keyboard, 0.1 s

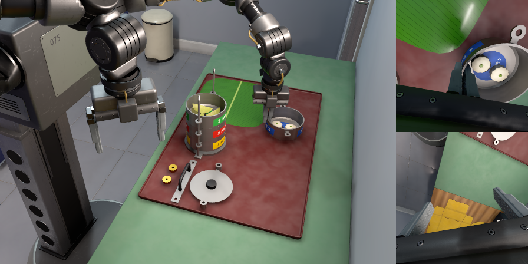R -128 506 577, 0 100 0, 96 0 29, 110. L 238 818 1044, 0 100 0, 100 0 -6, 3. Base. Camera 867, 0 64 77, 100 -1 0

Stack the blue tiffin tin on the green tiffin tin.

L> a1 r10 x3
